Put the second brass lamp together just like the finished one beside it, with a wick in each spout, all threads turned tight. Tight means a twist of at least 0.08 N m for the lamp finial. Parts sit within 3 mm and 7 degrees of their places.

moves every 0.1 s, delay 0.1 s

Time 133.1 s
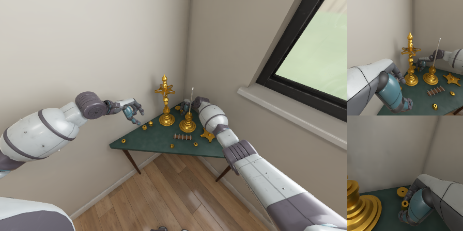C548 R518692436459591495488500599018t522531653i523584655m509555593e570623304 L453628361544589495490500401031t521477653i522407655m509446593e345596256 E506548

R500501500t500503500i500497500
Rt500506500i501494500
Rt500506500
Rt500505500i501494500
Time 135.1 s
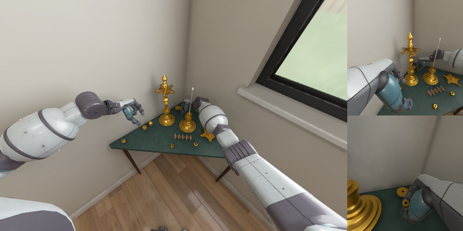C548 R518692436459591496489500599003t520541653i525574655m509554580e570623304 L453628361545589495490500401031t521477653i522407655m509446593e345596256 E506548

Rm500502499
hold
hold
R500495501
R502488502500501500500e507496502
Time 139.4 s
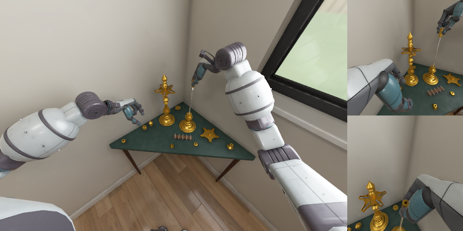C548 R529597402460591506510498599005t523540653i525574655m509556579e601617297 L453629361545589495490500401031t521477653i522407655m509446593e345596256 E506548

R500506500
R500505500
R500505500
R500504500
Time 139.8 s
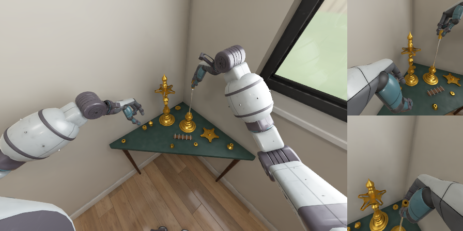C548 R529599402460591506510498599005t523540653i525574655m509556579e602618296 L453629361545589495490500401031t521477653i522407655m509446593e345596256 E506548

hold
hold
R500501500t503525491
R500509500
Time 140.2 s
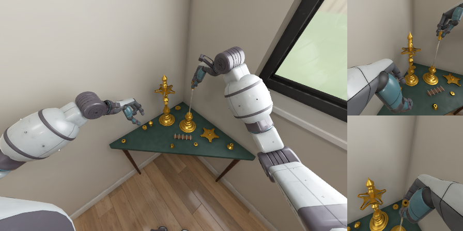C548 R529600402460591506510498599005t523540653i525574655m509556579e602619295 L453629361545589495490500401031t521477653i522407655m509446593e345596256 E506548

R500520500
R500533500
R500541500
R500547500
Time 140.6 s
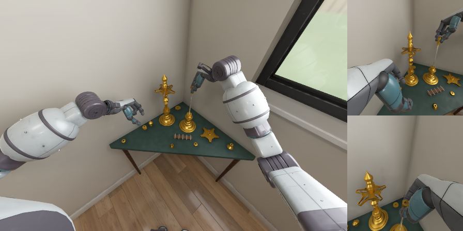C548 R529611402460592506509498600005t522540653i525574655m509556579e602622291 L453629361545589495490500401031t521477653i522407655m509446593e345597256 E506548

R500548500
R500548500
R500549500
R500549500
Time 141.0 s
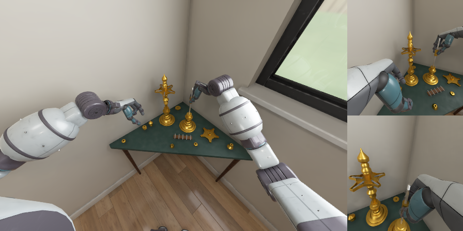C548 R528632402460591506509498600005t522540653i525574655m509556579e601630283 L453629361545589495490500401031t521477653i522407655m509446593e345596256 E506548

R500548500e499512483
R500542500
R501535500
R500524499
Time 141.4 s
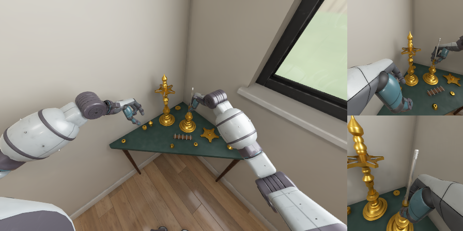C548 R528651402460591506509498600005t522540653i525574655m509556579e600635275 L453628361544589495490500401031t521477653i522407655m509446593e345596256 E506548

R500514500t503519494i503481493
R500505500t501506498i501493498
Rt500499500i500501500
R500501500
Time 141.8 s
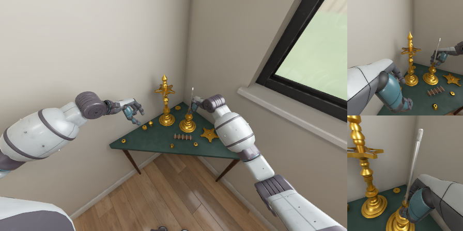C548 R529657402460591506510498600006t522539653i525575655m509556579e599637273 L453628361545589495490500401031t521477653i522407655m509446593e345596256 E506548

Ri500501500
Rt500499500
Rt500498500i499502500
Rt500493500i499507500m500499504
Rt500492500i498509499m500498508
Rt500495500i499506500m500498509
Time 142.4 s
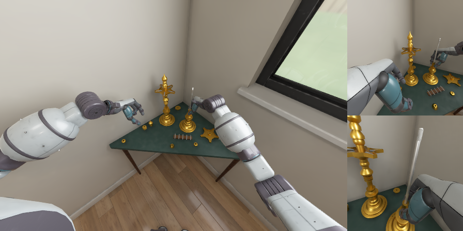C548 R528657402460591506510498599011t522536653i524579655m509556580e599637273 L453629361545589495490500401031t521477653i522407655m509446593e345596256 E506548

Rm500499509
Rm500500503
Rm500500503
Rm500501503
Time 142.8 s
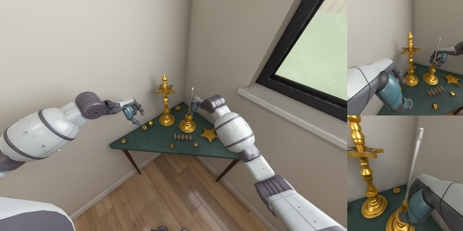C548 R528657402460591506510498599019t522531653i523585655m509554590e599637273 L453629361545589495490500401031t521477653i522407655m509446593e345596256 E506548

hold
hold
R507494497 L499502501500497500500t500497500i500503500
R516488492 L498506503501493500500t501495500i501504500m500500499
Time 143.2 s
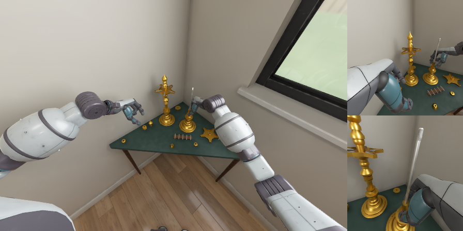C548 R529657402460591506510498600019t522531653i523585655m509555593e599637273 L453629361545589496490500400031t521477653i522407655m509446593e345596256 E506548

R527483484500499499500 L496513505501488500500t500499500i500501500m499500500
R534480476499498498500 L495520508500484499500t500497500i500502500
R538478470499498498500 L494525510500482499500t500500499i499500500m500500501
R537479467499497499500 L493527511500482500500t500499500
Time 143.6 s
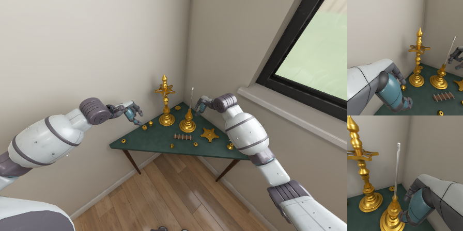C548 R541649394462592505508497600019t522531653i523585655m509555593e608635268 L451635365546589504510500400026t521474653i522410655m508446593e348603254 E506548

R537482464499497499500 L493527512500481500500t500501500
R536482463499497498500 L493527512500481500500
R536483463499497498500e540480469 L493528512501481501500e525532494
R536483463499496498500e540477468 L493528511501481501500
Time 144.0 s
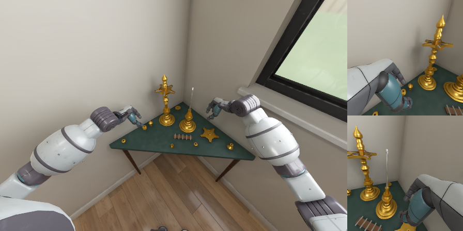C548 R557641379464593504505497600019t522531653i523585655m509555593e624630255 L447647370544588516536499407026t521474653i522409655m509446593e357616250 E506548

R536485462498496498500 L493527511501481500500
R536485461498496498500 L494527511500481500500
R537485462499495498500 L494527512500481501500
R537486462499495498500 L494527511501481501500
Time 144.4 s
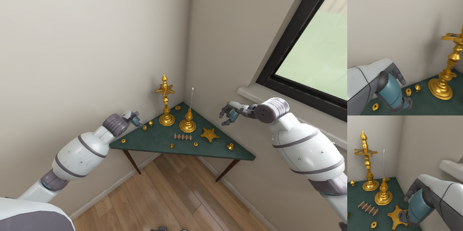C548 R573634362467595501499498600019t522531653i523585655m509555593e641620240 L444658375538588528560499420026t521474653i522409655m509446593e368629247 E506548

R536487463498495498500 L495528511501481501500e534525500
R534487465498495498500 L495528511500481501500
R526490473499495498500 L495528512500481500500
R517494482499496499500 L496529512501481500500
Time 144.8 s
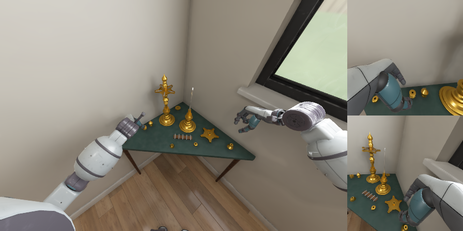C548 R588629347471596498492499600019t522531653i523585655m509555593e655604223 L441670381529588538580499439026t521474653i522409655m509446593e382640248 E506548

R509497491 L497529513501481501500e538519507
L498528513500482501500e535515510
R501501500 L500523511500487501500
L502517508500491501500
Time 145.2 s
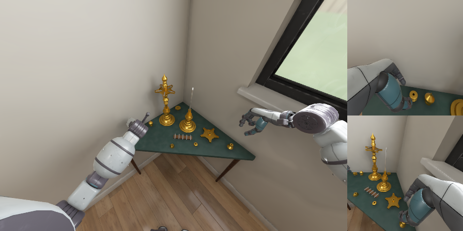C548 R591628343471596497489500599019t522531653i523585655m509555593e658598217 L439682386519588544592499462026t521474653i522409655m509446593e398648250 E506548

L501509505
hold
hold
L500501500500499500500
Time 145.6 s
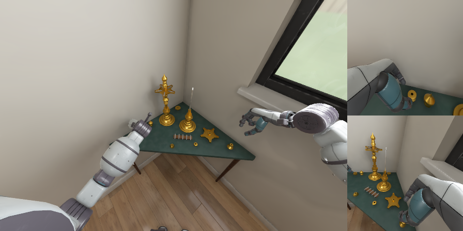C548 R591628343471596497489500599019t522531653i523585655m509555593e658598217 L439685388516588545594500467026t521474653i522409655m509446593e404650252 E506548

hold
hold
hold
hold
L502507503
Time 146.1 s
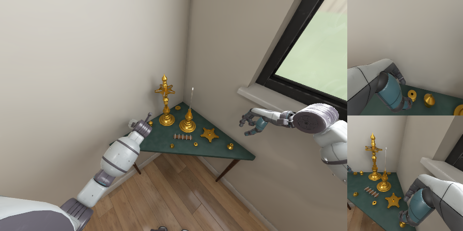C548 R591628343471596497489500599019t522531653i523585655m509555593e658598217 L439685388516588545595500468026t521474653i522409655m509446593e404650252 E506548

L504515507
L505521510
L505521511e507501507
L503517508
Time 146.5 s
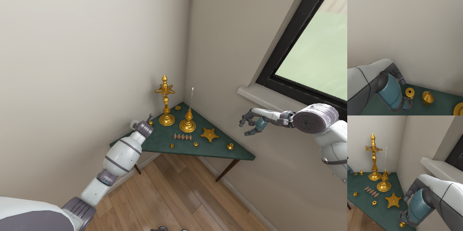C548 R591628343471596497489500599019t522531653i523585655m509555593e659598217 L440691391516588545595500468026t521474653i522409655m509446593e407651254 E506548

L501511505
L500506502
hold
hold
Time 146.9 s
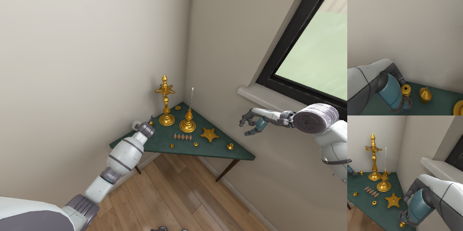C548 R591628343471596497489500599019t522531653i523585655m509555593e659598217 L441696393516588545595500468026t521474653i522409655m509446593e409651256 E506548

Lt500498500i500502500
Lt500495500i501505500
hold
Lt500496500i501505500
Lt500496500i500505500
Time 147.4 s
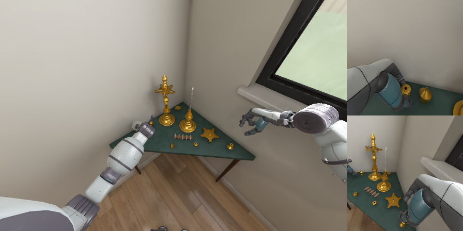C548 R591628343471596497489500599019t522531653i523585655m509555593e659598217 L441696393516588545595500468020t521470653i523414655m509446593e409651256 E506548

hold
Lt500496500i500505500
Lt500501500i501505500
Lt500496499i501504499m500500499
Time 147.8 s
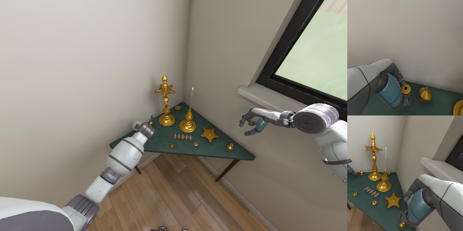C548 R591628343471596497489500599019t522531653i523585655m509555593e659598217 L441696393516588545595500468015t522467653i523418655m509446593e409651256 E506548

Lt501486496i502513496m500500497
Lt502476493i503521493m500501496
Lt502474492i503523492m500500496
Li504523492m500500496
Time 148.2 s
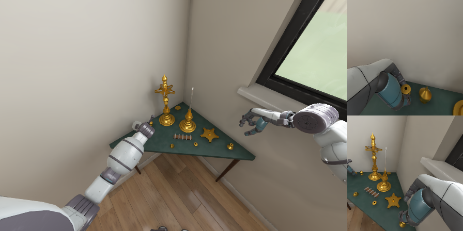C548 R591628343471596497489500599019t522531653i523585655m509555593e659598217 L441696393516588545595500468012t521466653i523420654m509446590e409651256 E506548

Lt503475493m500500496
Lm500500496
Lm500500496
hold
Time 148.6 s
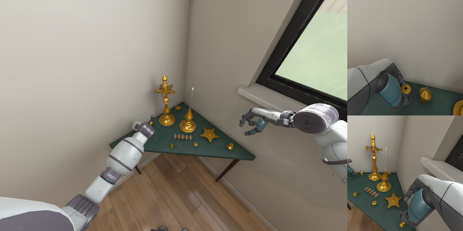C548 R591628343471596497489500599019t522531653i523585655m509555593e659598217 L441696393516588545595500468012t521465653i524420654m509446585e409651256 E506548

L501499500m500500496
L501494499500501500500
L503487498500503500500
L507478496500506500500t504476493m500499498
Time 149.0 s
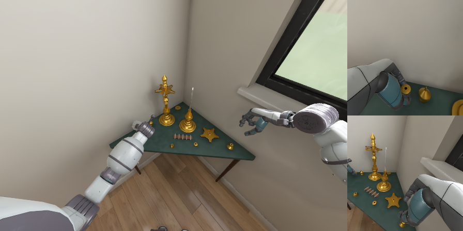C548 R591628343471596497489500599019t522531653i523585655m509555593e658598217 L442695393516588545594500467012t521465653i524420654m509446581e408651256 E506548

L513469494500509500500e486495500
L520461493500511500500e483493502
L525457492500513500500e485493505
L529456493500515500500e487493508
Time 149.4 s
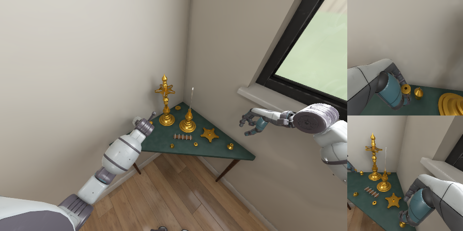C548 R591628343471596497489500599019t522531653i523585655m509555593e659598217 L449680391522587543589500454013t522465653i524420654m509445579e403649256 E506548

L531457494500515500500e490492511
L532456496500515500500e492491515
L532457496499516499500e494491518
L533459497499516499500e497492521
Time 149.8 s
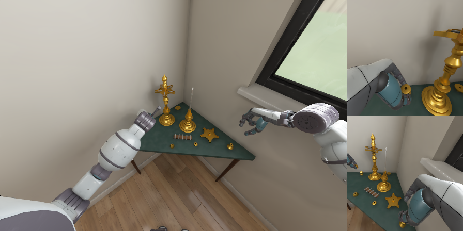C548 R591628344471596497489500599019t522531653i523585655m509555593e659598217 L462662388530588537577501436013t522465653i524420654m509445579e399646260 E506548

L534458500500515499500e500491525
L535457501500515500500e503490528
L535459502500515500500e506490530
L532462503500514499500e507490529
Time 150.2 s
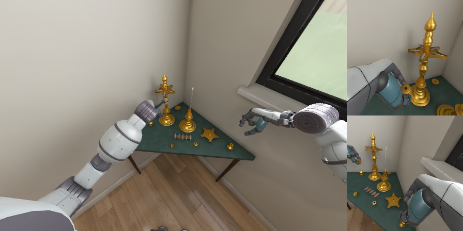C548 R591628343471596497489500599019t522531653i523585655m509555593e659598217 L477644387538588530561501420013t522465653i524420654m509445579e399642270 E506548

L529467504499512499500e508490527
L524471504500510499500
L521476504500508500500
L519479504500508500500
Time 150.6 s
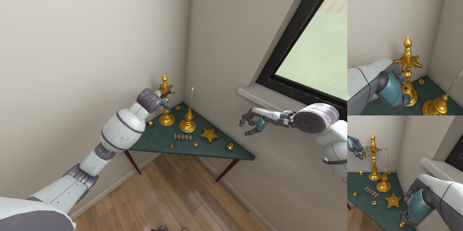C548 R591628343471596497489500599019t522531653i523585655m509555593e659598217 L489631389542588523547501412013t522465653i524420654m509445579e403638282 E506548

L520477505500508499500
L522475505500508499500
L526473507500510500500
L531468510500512500500e516483532
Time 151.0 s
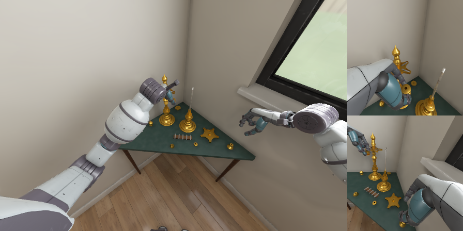C548 R591628343471596497489500599019t522531653i523585655m509555593e659598217 L499621390545588518536500407013t522465653i524420654m509445579e408635291 E506548

L535465512500513500500e520479536
L537464514500513500500e523478536
L537466516500513499500
L536470518500514499500
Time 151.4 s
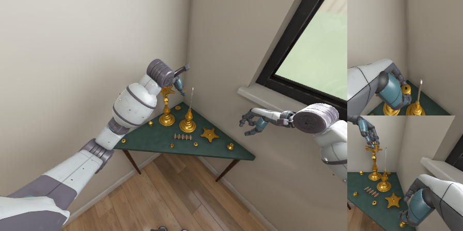C548 R591628343471596497489500599019t522531653i523585655m509555593e659598217 L514606396547588508517500401013t522465653i524420654m509445579e416626305 E506548

L533477518500513500500
L523489513500510499500
L512499507500507499500
L503503503
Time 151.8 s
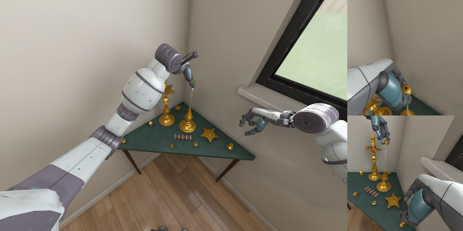C548 R591628343471596497489500599019t522531653i523585655m509555593e658598217 L526599402548588500500500400013t522465653i524420654m509445579e425618316 E506548

L500500501501501499500
L500500500
hold
hold
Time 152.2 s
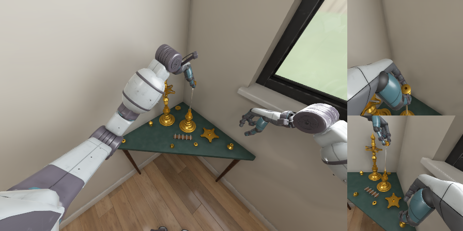C548 R591628343471596497489500599019t522531653i523585655m509555593e659598217 L527599402548588499498500400013t522465653i524420654m509445579e426618317 E506548

Lt504475492
hold
hold
L500501500
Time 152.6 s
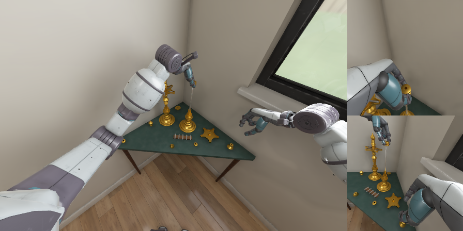C548 R591628343471596497489500599019t522531653i523585655m509555593e659598217 L527599402548588499498500400013t523465653i524420654m509445579e426618317 E506548

L499503500
L499504500
L500505500
L500506500
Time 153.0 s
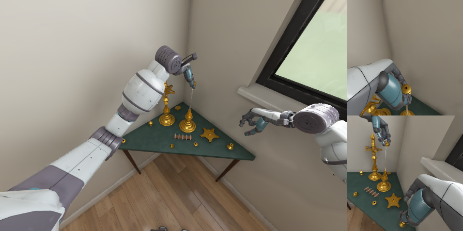C548 R591628343471596497489500599019t522531653i523585655m509555593e659598217 L526600402548588499498500400012t523465653i524420654m509445579e426619316 E506548

L500506500
L500505500
L500505500
L500505500
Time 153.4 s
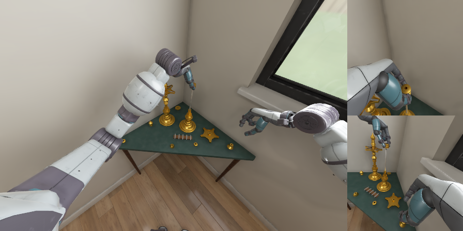C548 R591628343471596497489500599019t522531653i523585655m509555593e659598217 L527603402548588499498500400012t523465653i524420654m509445579e425620315 E506548

hold
hold
hold
L500509500
L500520500
